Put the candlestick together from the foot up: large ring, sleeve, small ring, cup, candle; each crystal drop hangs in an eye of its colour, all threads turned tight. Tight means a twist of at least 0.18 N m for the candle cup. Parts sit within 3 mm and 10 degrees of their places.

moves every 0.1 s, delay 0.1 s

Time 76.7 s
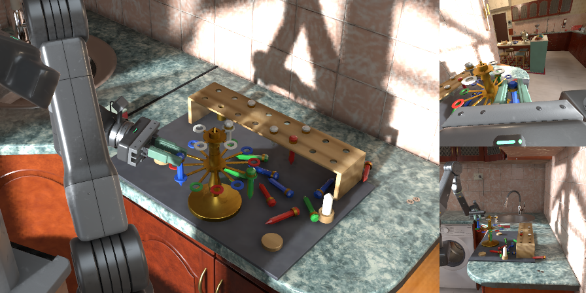C537 R478704509592518464463501407020e427612492

R501520499
R501515499
R500509499501500500512
R500504499
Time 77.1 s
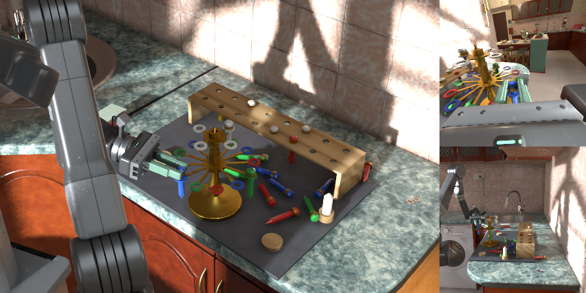C537 R478712509592518464464501407020e425617497

hold
hold
hold
hold
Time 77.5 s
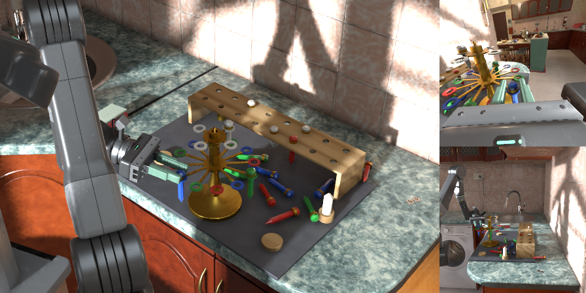C537 R478713509592518464464502407032e425617497

hold
hold
R492494502511502513500
R484488507522505526521
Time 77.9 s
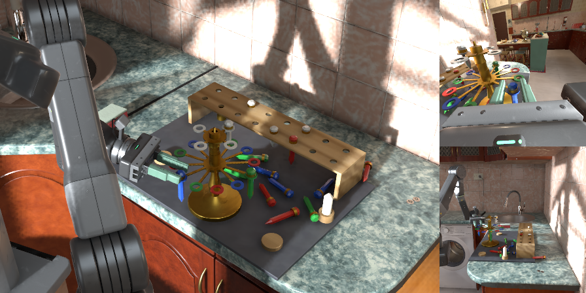C537 R477712510590527465462505408032e426613493

R483486515529509534500
R486489525533512538500
R492493534534515538500
R497496538533516537500
